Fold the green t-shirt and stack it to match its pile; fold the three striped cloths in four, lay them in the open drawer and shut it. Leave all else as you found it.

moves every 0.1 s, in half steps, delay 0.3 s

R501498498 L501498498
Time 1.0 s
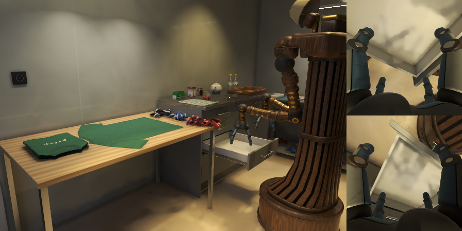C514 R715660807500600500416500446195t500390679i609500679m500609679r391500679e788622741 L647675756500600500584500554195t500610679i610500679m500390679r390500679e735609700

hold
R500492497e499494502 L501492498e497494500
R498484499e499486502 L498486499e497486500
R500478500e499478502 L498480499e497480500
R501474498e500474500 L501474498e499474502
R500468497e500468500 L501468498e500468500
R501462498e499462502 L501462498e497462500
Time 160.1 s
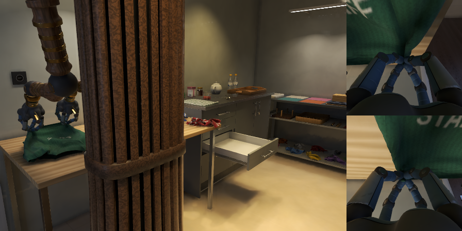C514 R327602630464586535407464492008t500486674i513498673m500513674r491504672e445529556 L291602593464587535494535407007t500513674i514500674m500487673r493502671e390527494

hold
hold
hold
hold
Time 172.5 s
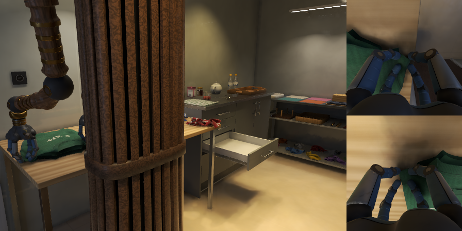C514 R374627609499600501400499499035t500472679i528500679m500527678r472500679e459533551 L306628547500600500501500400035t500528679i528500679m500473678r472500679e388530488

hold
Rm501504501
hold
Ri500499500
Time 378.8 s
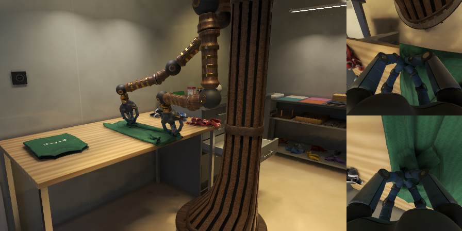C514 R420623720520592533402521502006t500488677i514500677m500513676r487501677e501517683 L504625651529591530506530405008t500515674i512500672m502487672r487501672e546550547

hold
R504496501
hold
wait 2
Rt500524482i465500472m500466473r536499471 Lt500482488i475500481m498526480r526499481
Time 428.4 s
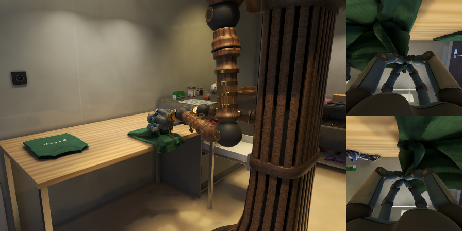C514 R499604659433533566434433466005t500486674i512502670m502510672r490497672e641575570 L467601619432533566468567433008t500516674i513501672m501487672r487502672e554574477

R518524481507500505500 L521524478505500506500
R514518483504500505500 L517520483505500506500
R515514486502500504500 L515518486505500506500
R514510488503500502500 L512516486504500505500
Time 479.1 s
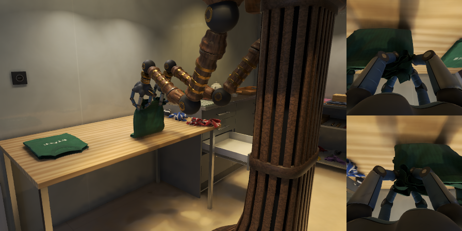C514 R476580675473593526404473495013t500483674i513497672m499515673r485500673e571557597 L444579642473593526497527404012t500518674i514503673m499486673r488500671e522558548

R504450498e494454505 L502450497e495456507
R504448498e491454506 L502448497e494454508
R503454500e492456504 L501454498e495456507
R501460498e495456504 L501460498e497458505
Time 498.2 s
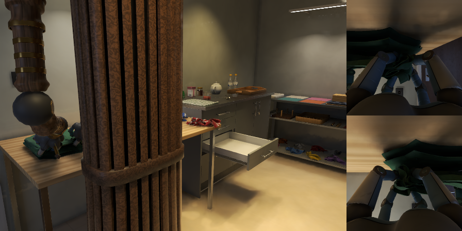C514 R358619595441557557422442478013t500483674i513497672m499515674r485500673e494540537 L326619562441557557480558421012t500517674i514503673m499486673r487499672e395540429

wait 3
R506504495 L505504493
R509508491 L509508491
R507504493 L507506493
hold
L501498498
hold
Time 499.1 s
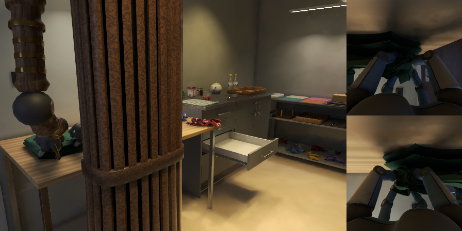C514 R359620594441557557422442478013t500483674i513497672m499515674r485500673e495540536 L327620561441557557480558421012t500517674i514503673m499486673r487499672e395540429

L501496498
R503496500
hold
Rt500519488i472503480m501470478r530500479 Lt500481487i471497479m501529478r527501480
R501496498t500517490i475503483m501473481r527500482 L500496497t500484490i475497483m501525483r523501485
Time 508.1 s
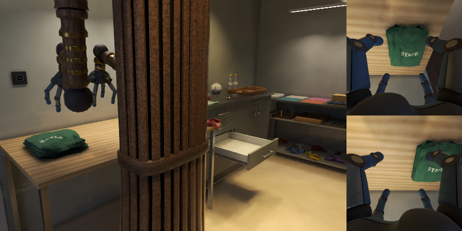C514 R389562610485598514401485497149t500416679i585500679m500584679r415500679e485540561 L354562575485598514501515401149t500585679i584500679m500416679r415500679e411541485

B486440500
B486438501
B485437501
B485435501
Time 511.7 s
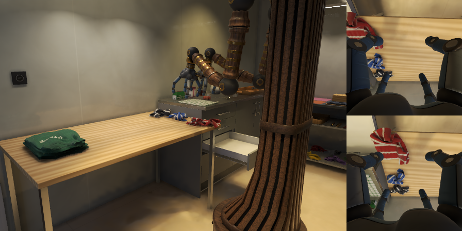C514 R557562721485598514401485496149t500416679i585500679m500584679r415500679e651540671 L523562684485598514503514401149t500585679i584500679m500416679r415500679e579541594

R504530498e497532500 L503530500e498532503
R503542500e497540500 L501542498e499540502
R501548498e502540501 L501548498e501540498
R501546498e500540500 L501544498e500540500
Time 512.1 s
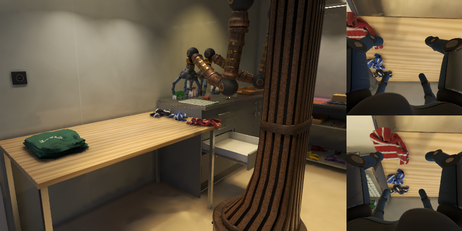C514 R557563720485598514401485496149t500416679i585500679m500584679r415500679e651542671 L523564684485598514502515401149t500585679i584500679m500416679r415500679e579542593

R501540498e497540500 L502540497e499540502
R502536497e497540500 L501536498e499540504
R503538500e497540500 L503538500e499540504
R501538498e497540500 L503536500e498540503
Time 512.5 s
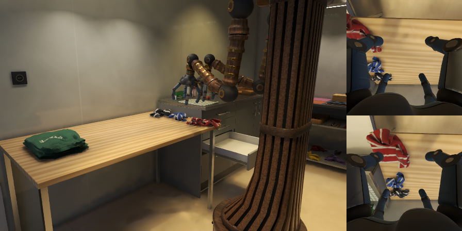C514 R557573721485598514401485496149t500416679i585500679m500584679r415500679e652551671 L523573684485598514502514401149t500585679i584500679m500416679r415500679e579551593

R501538498e497540500 L501538498e499540502
R501536498e497540500 L500538497e499540504
R501530498e492540501 L501530498e497540508
R501514498e490528500 L503514500e496528509
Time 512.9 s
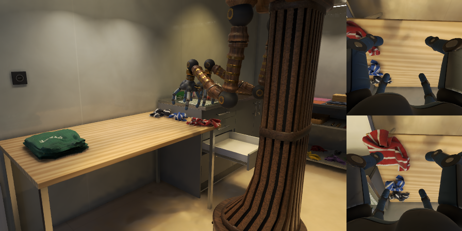C514 R557583720485598514401485496149t500416679i585500679m500584679r415500679e652560671 L523583684485598514502514401149t500585679i584500679m500416679r415500679e579560593

R501502498
hold
hold
hold
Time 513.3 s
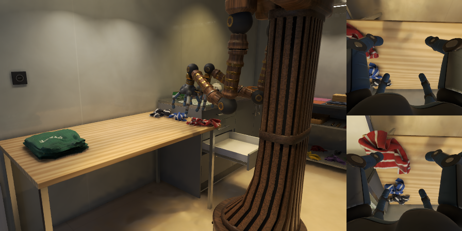C514 R557589720485598514401485496149t500416679i585500679m500584679r415500679e651568671 L523589684485598514502514401149t500585679i584500679m500416679r415500679e579568594

R503500502t500502499m500499500r501500500 L502500501500502500500t500499500i499500500
R512500514t500504499i496500499m500496500r504500500 L506502516497514500500t500496500i496500500m500504500r504500500
R523498526498500499500t500506499i494500499m500494500r505500500 L510504531494526501500t500495500i495500500
R528498532t500504500i496500499m500494500r506500500 L511504540494530501500i495500500m500504500
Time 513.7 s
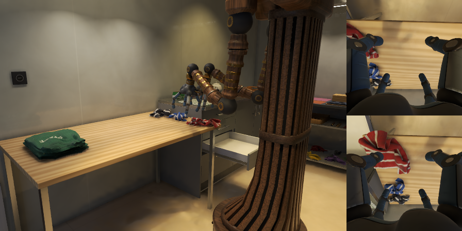C514 R557589720485598514401485496149t500416679i585500679m500584679r415500679e651568671 L523589684485598514502514401149t500585679i584500679m500416679r415500679e579568594

R528500532498502499500t500505500i495500500m500494500r505500500 L512504543494530501500t500495500i495500500m500506500r506500500
R528500532500502497500t500507500i494500500m500494500r505500500 L513504541494530501500t500492500i495500500r510500500
R528500532t500508500i492500500m500492500r508500500 L512502538496532499500t500492500i492500500m500507500r511500500
R527498531498500499500t500507500m500495500r505500500 L512504538496532499500t500493500i495500500m500510500r510500500
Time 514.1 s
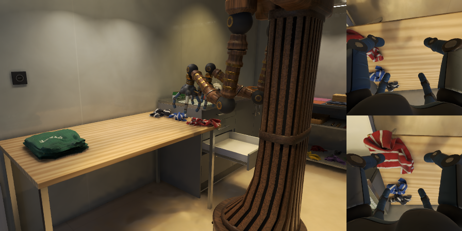C514 R561589726485598513401486496138t500421678i580500678m500579679r420500679e652568672 L524590690487598513486511402141t500580679i580500679m500419679r419500679e577567599

R527498531i493500500m500493500r507500500 L511504537496530502500t500494500i493500500m500512500r506500500
R527500531500500497500t500504500r505500500 L509504539496530502500i490500500m500511500r505500500
R528500532500502497500t500507500i493500500m500493500r507500500 L512504538494530501500t500494500i493500500m500506500r507500500
R527498531500502497500t500510500i489500500m500490500r511500500 L511504540496530499500t500495500i490500500m500505500r505500500
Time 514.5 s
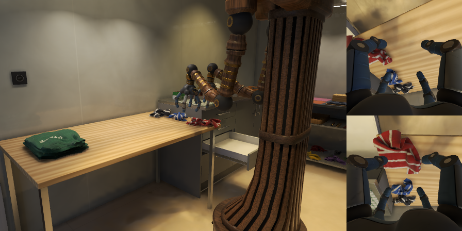C514 R567589733487598512401487497123t500430678i573500678m500572679r427500679e653568673 L527592700490599511462507408125t500572679i573500679m500426679r429500679e575565606

R527498531t500504500i493500500m500493500r507500500 L511504540496530499500t500493500m500505500r507500500
R526498533498500499500t500514498i478500496m500478496r522500496 L511502540494530501500t500490500i490500500m500505500r505500500
R527498531498502499500t500503500i498500500m500498500r502500500 L512502538496532502500t500493500i494500500m500507500r508500500
R527498531500502497500t500507501i496500501m500496501r504500501 L511504537497532500500t500494500i495500500m500511500r511500500
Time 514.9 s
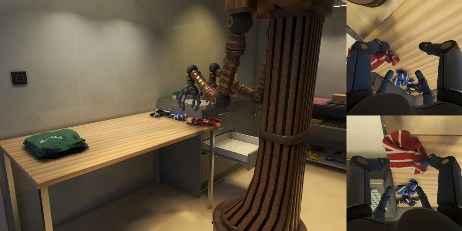C514 R572589741488599511401488497108t500437678i565500678m500565679r434500679e652568674 L529593709492599509442502419109t500565679i565500679m500436679r436500679e573563614

R525500530t500504501i499500502m500499502r501500502 L511506537496530499500t500493500i493500500m500507500r508500500
R522502528500500497500t500509501i493500501m500496501r507500501 L509512536496528499500i490500500m500506500r506500500
R518504523t500506500i494500500m500494500 L510516534498526499500t500493500i493500500m500506500r506500500
R515504520t500505500i495500500m500495500r505500500 L510518534498524499500t500494500i495500500r506500500
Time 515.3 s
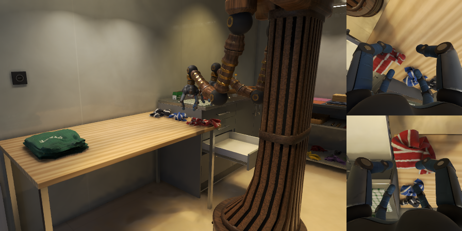C514 R578589748489599510401490498090t500445678i555500678m500555678r444500678e651568676 L531594718493600507423499436092t500556679i556500679m500444679r444500679e570560621

R515504520498500499500t500505500i493500500m500493500r506500500 L510520534498526499500t500492500i495500500m500507500r508500500
R517506522t500505500i495500500m500495500r506500500 L510520534498526499500i495500500m500506500
R517506522500502497500t500505500i494500500m500493500r507500500 L508520533498526499500t500494500i493500500m500508500r506500500
R515506520t500505500i495500500r506500500 L508520533500526497500t500494500r506500500
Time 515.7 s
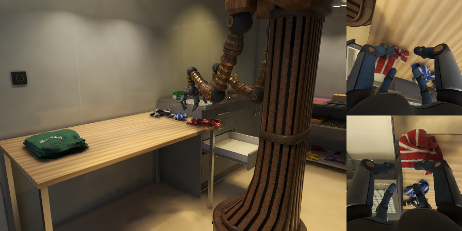C514 R583591755491599509400491498076t500453679i549500679m500549679r451500679e650567678 L533598727495600504412498453076t500548679i548500679m500452679r452500679e568556628

R515506520498500499500t500505500i493500500m500493500r507500500 L510520534498526496500t500494500i493500500m500508500r506500500
R515504520t500505500i495500500 L510518534497524498500t500494500r506500500
R515504520500500497500t500505500i493500500m500493500r506500500e484496506 L507520535498524499500t500494500i493500500m500508500r506500500
R515506520t500505500r506500500e481494506 L508520533498526499500t500494500r506500500
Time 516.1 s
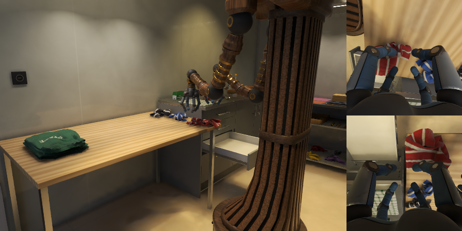C514 R586592760492599508400492499063t500459679i542500679m500542679r458500679e649567679 L535603735497600503404498472060t500540679i541500679m500460679r460500679e566552634

R514504518t500505500i495500500m500495500r506500500 L508516530498524499500t500494500i495500500m500506500r506500500
R510502510t500504500i495500500m500495500r505500500 L506508516501514498500i495500500m500505500r506500500
Rt500506498i491500497m500491497r509500497 L503502502i495500500
Rt500512495i482500492m500482492r518500492 Lt500496498i495500498m500506497r506500497
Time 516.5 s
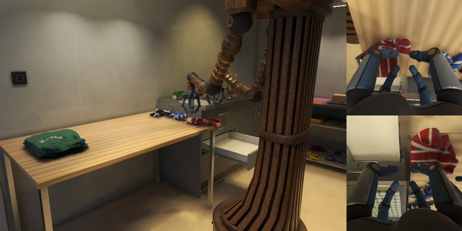C514 R589594765493600506400493499050t500466679i535500679m500535679r465500679e646566681 L537608743499600500400499492045t500532679i534500679m500468679r466500679e564547642

Rt500501499i498500499m500498499r503500499 Lt500499500i498500500m500501500r501500500
R500498497498500499500t500497502i504500503m500504503r495500503 Li499500500
Lt500502501m500498501r498500501
Rt500497502r494500502 Lt500501500
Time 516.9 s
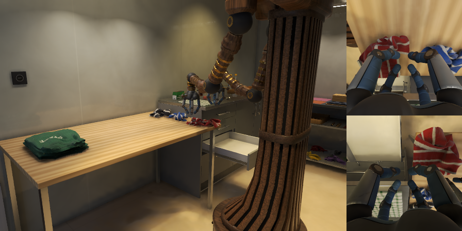C514 R591594767493600507400493499032t500474677i525500676m500525676r475500677e646566681 L538610746500600500400500498035t500527679i529500679m500473679r473500679e563545644

Rr498500500 L501496498
Ri501500500m500501500
L501496496
hold
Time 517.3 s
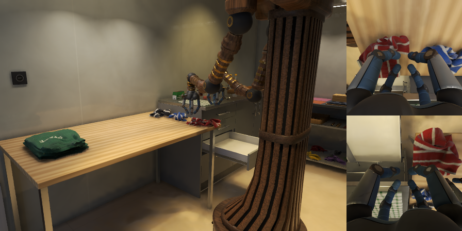C514 R591594767494600506400494499039t500471679i529500679m500529679r471500679e646566681 L538610746500600500400500498035t500528679i528500679m500473679r472500679e563545644

hold
L497516498t500501500i501500500m500499500
L494534498r499500500e504496508
L494540498t500501500
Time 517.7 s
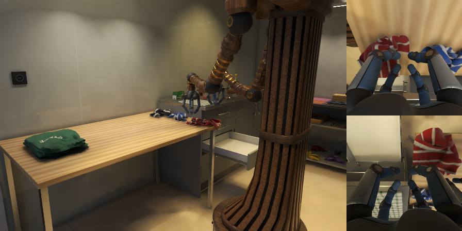C514 R591594767494600506400494499040t500470679i530500679m500530679r470500679e646566681 L538609746500600500400500498036t500528679i528500679m500472679r472500679e563545644

L494538498t500501500i501500500m500498500r498500500
L492536497t500501500i501500500
L494536498m500499500
L497528498
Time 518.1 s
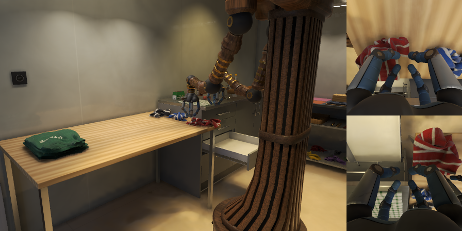C514 R591594767494600506400494499040t500470679i530500679m500530679r470500679e646566681 L537616746500600500400500498037t500529679i529500679m500472679r472500679e564545645

L500520497
L501516496
L501516496
L500516497
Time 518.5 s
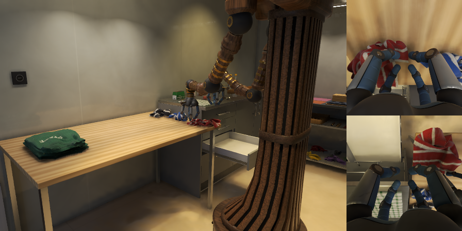C514 R591594767494600506400494499040t500470679i530500679m500530679r470500679e646566681 L536624746500600500400500498039t500530679i529500679m500470679r470500679e563544645

L500514497
L500508497
hold
hold
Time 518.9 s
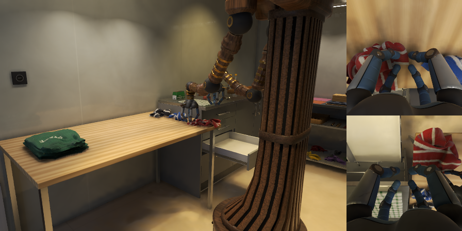C514 R591594767494600506400494499040t500470679i530500679m500530679r470500679e646566681 L536627746500600500400500498039t500530679i529500679m500470679r470500679e563544646

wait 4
L501498496
hold
hold
hold
L500504497
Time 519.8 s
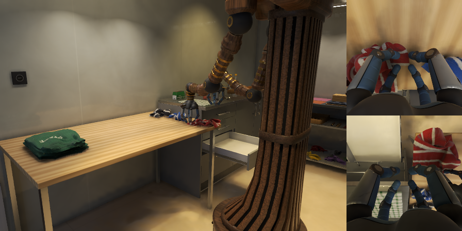C514 R591594767494600506400494499040t500470679i530500679m500530679r470500679e646566682 L536629746500600500400500498039t500530679i529500679m500470679r470500679e563544646

L500508497
Lm500499500
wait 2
L501506496t500495500i496500500m500504500r504500500
hold
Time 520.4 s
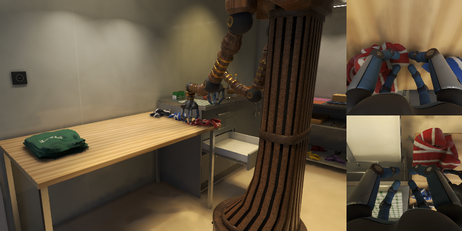C514 R591594767494600506400494499040t500470679i530500679m500530679r470500679e646566681 L536629746500600500400500498039t500529679i529500678m500471678r471500678e563544646

Lt500495500m500504501
Lt500497500i496500501m500504501r504500501
Lt500497499i497500499m500503499r503500499
Lt500491495i488500494m500511494r512500494
Lt500484491i478500487m500522487r522500487
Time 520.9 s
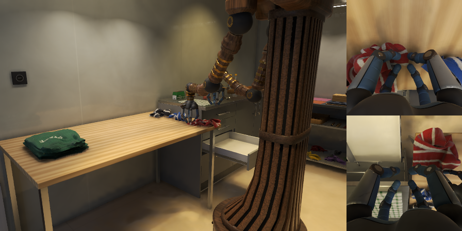C514 R591594767494600506400494499040t500470679i530500679m500530679r470500679e646566682 L536629746500600500400500498032t500525679i526500678m500474678r474500678e563544646

Lt500476485i467500478m500533478r533500478
Lt500477485i468500476m500532476r532500476
Lt500482488m500528479r528498478
Li472498479
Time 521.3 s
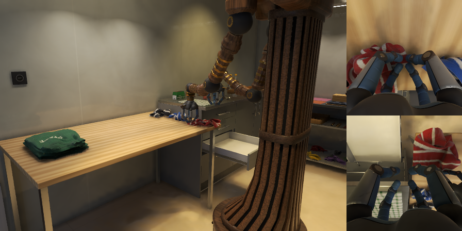C514 R591594767494600506400494499040t500470679i530500679m500530679r470500679e646566682 L536630746500600500400500498011t500516674i515500673m500485673r486500673e563544646

Lr528498478
Li472498478m500528478r529498478
Lt500482487
Lm500529478
hold
Li471498478
Lr529498477
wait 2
L496492495500496500500
L493486493500490500500i471498477
L493486490500488500500
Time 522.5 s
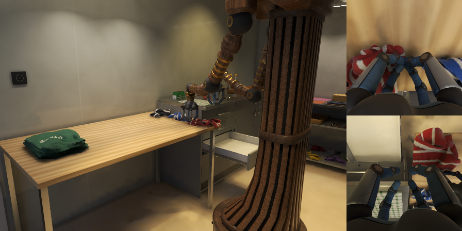C514 R591594767494600506400494499040t500470679i530500679m500530679r470500679e646566682 L536630746500600500400500498002t500510672i511502672m500489672r489502672e563544646

L493484490500490500500
L491484491500490500500
L491484491500488500500
L491484491500488500500t500507507i512498507m500488507r488498507
